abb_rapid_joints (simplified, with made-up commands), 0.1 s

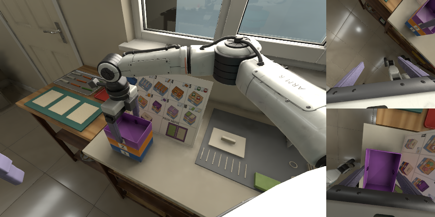R joints 91 14 -101 73 94 -81 17, 528 -55 134, -1 0 -100, 66 -75 0, 109. L joints -29 130 40 122 -58 76 -129, 363 251 295, 0 0 -100, 0 -100 0, 128. Torso joints 394. Base. Head -24 44. Camera 146 -33 586, 66 -29 -70, -41 -91 0
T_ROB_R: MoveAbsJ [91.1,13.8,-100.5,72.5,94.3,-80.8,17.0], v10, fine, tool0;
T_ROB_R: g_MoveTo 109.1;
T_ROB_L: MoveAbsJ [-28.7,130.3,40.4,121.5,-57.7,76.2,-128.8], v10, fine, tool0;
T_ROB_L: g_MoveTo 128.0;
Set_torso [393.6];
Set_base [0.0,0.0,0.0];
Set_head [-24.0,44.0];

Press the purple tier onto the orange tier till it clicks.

T_ROB_R: MoveAbsJ [90.7,13.7,-100.6,72.5,94.0,-80.5,17.1], v20, fine, tool0;
T_ROB_R: g_MoveTo 99.1;
T_ROB_L: MoveAbsJ [-28.8,130.3,40.4,121.6,-57.8,76.1,-128.8], v10, fine, tool0;
Set_base [0.1,0.0,0.0];
Set_head [-23.8,44.0];
